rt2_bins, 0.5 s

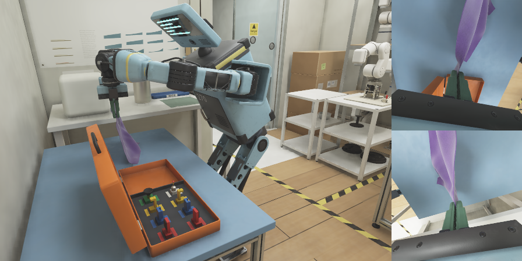R 551 -150 1031, 0 -1 -100, 99 -11 0, 2. L 586 79 1025, 0 0 -100, -99 10 0, 3. Base. Camera 731 1076 1293, -43 -84 -34, -89 46 -3

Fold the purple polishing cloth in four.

0 151 129 168 129 129 147 243 125 134 172 129 130 146 242 128 128 128
